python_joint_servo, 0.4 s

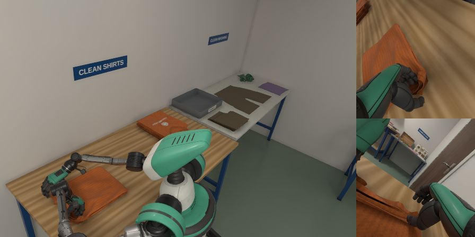R joints 81 -2 -34 24 82 -59 -67, 718 41 839, 13 33 -94, 36 86 35, 42, tips 15 18 125, 21 75 125, 4 75 125, -12 76 122, -27 78 109. L joints 92 36 -83 84 98 -83 -65, 535 121 835, 12 30 -95, 35 88 33, 42, tips 15 -18 124, 21 -76 125, 4 -75 125, -13 -75 121, -27 -77 109. Torso joints 181. Base. Camera -82 810 1964, 19 -84 -51, -95 -28 11
right.servo_j([1.413, -0.043, -0.594, 0.419, 1.432, -1.023, -1.175])
right.gripper.move(0.042)
right.move_thumb(0.015, 0.018, 0.125)
right.move_index(0.021, 0.075, 0.125)
right.move_middle(0.004, 0.075, 0.125)
right.move_ring(-0.012, 0.076, 0.122)
right.move_little(-0.027, 0.078, 0.109)
left.servo_j([1.610, 0.633, -1.450, 1.472, 1.717, -1.443, -1.134])
left.gripper.move(0.042)
left.move_thumb(0.015, -0.018, 0.124)
left.move_index(0.021, -0.076, 0.125)
left.move_middle(0.004, -0.075, 0.125)
left.move_ring(-0.013, -0.075, 0.121)
left.move_little(-0.027, -0.077, 0.109)
torso.move(0.181)
base.move(0.000, 0.000, 0.000)

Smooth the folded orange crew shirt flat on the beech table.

right.servo_j([1.386, -0.032, -0.593, 0.465, 1.426, -0.995, -1.142])
right.gripper.move(0.041)
right.move_thumb(0.014, 0.019, 0.124)
right.move_index(0.021, 0.076, 0.125)
left.servo_j([1.609, 0.639, -1.449, 1.471, 1.717, -1.445, -1.142])
left.move_index(0.021, -0.075, 0.125)
left.move_middle(0.005, -0.075, 0.126)
left.move_ring(-0.012, -0.076, 0.121)
left.move_little(-0.027, -0.078, 0.109)
